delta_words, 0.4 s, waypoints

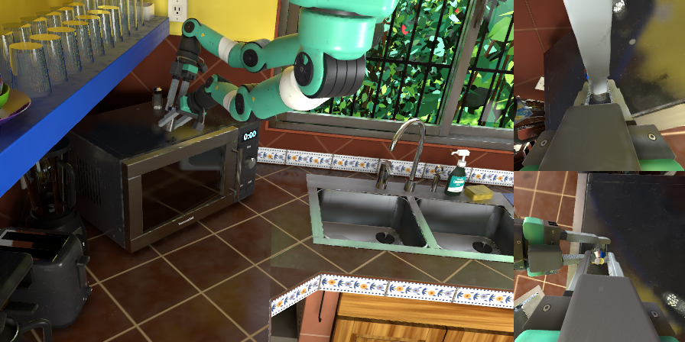R -211 518 1380, -20 89 -41, -76 13 64, 30. L -224 566 1364, -63 66 41, 75 40 52, 33. Base. Camera 908, 4 46 89, 100 -9 0

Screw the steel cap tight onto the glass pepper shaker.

R up 1 away 1 cw 1 open 18 L left 1 near 2 ccw 1 close 33 B500500500
